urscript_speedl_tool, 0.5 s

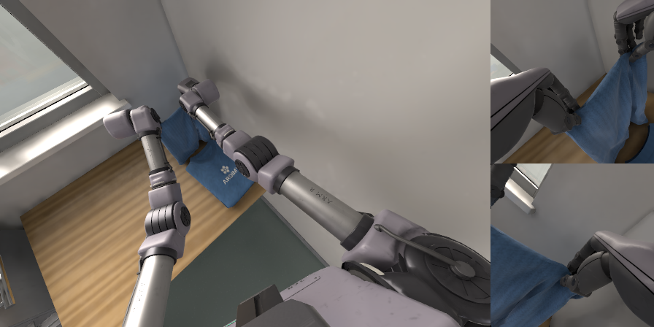R -258 586 541, -21 94 27, -69 -34 64, 3, tips 19 31 125, 21 50 126, 5 49 127, -11 47 122, -28 49 109. L -372 588 412, 11 98 15, 44 8 -89, 4, tips 13 -30 124, 20 -48 125, 5 -49 127, -11 -50 123, -28 -49 109. Base. Camera 878, 0 93 36, 100 0 0

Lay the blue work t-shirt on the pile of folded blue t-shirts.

speedl(in_tool([0.000, 0.000, 0.000, 0.00, 0.00, 0.00]), a=5) # right
rq_move(255) # right
set_thumb([0.000, 0.000, 0.000]) # right
set_index([0.000, 0.000, 0.000]) # right
set_middle([0.000, 0.000, 0.000]) # right
set_ring([0.000, 0.000, 0.000]) # right
set_little([0.000, 0.000, 0.000]) # right
speedl(in_tool([0.000, 0.000, 0.000, 0.00, 0.00, 0.00]), a=5) # left
rq_move(254) # left
set_thumb([0.000, 0.000, 0.000]) # left
set_index([0.000, 0.000, 0.000]) # left
set_middle([0.000, 0.000, 0.000]) # left
set_ring([0.000, 0.000, 0.000]) # left
set_little([0.000, 0.000, 0.000]) # left
set_base([-0.198, -0.088, 0.021])
